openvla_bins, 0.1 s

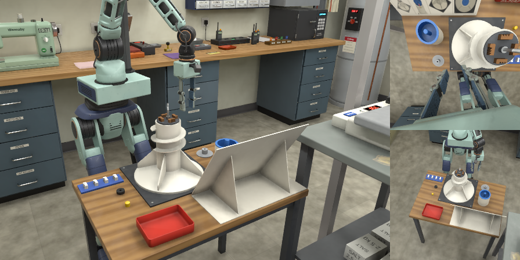R -33 -108 1406, 0 92 40, -69 29 -67, 40. Base. Camera 737, 1 -92 -40

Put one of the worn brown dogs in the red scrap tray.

116 126 114 128 137 132 75 128 128 128
